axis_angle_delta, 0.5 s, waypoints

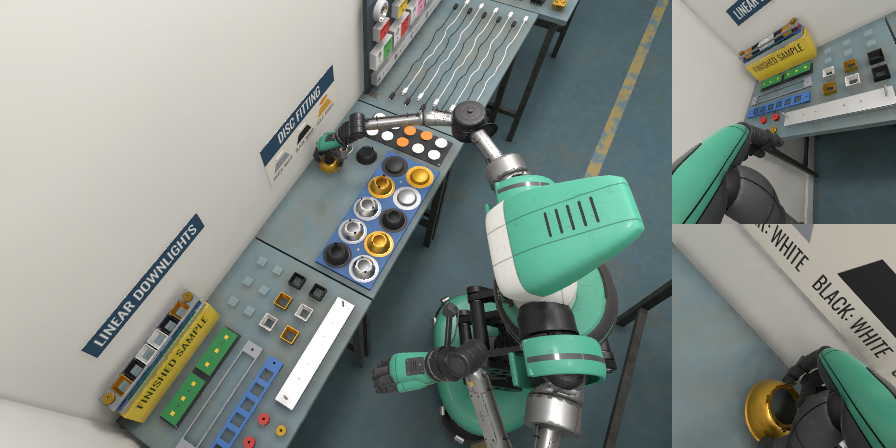R 619 -536 19, 0 0 -100, 96 -27 0, 42, tips 15 7 125, 15 83 126, 6 44 70, -10 40 62, -21 39 56. L 413 220 237, 0 0 -100, -100 0 0, 96, tips 15 12 123, 21 -106 124, 4 -106 125, -13 -107 122, -28 -104 102. Base. Camera 488 451 1318, 7 -49 -87, -100 -2 -7

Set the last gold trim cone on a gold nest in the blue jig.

right position: -3.9 0.9 5.7; rotation: 0.02 -0.01 1.00 18.7; gripper: 2.6; thumb: 0.1 1.2 0.0; index: 0.1 -1.2 0.0; middle: 0.0 0.0 -0.6; ring: 0.0 0.1 -0.6; little: 0.0 0.1 -0.4
left position: 0.0 0.0 0.0
base: 0.0 0.0 0.0
